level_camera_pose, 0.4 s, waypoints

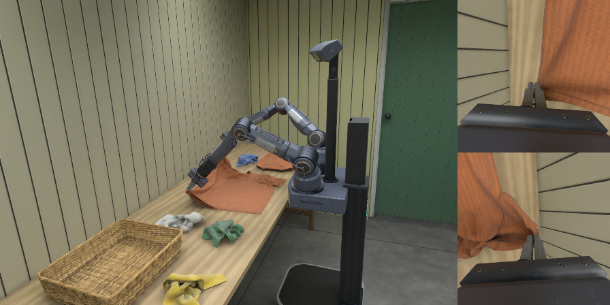R -90 606 2206, -63 73 27, -67 -69 29, 4. L -265 715 1780, -61 74 27, 68 67 -30, 2. Base. Camera 1612, -1 28 96, 100 5 0
R477652802437573527433431529004 L434679695439574527568567470002 B500500500

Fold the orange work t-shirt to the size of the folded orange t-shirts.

R467667806433568530438426527001 L431686696440575526569566469000
